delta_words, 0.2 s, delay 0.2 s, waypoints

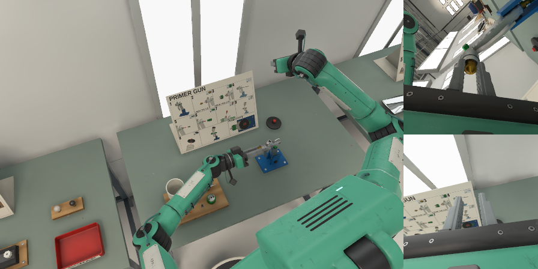R 280 733 805, -24 63 74, 95 0 31, 26. L 226 1007 579, 93 -1 37, -28 64 72, 19. Base. Camera 1180, -1 84 55, 100 1 0

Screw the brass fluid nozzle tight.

R right 0 L away 1 tipaway 45 tipleft 18 close 19 B500500500
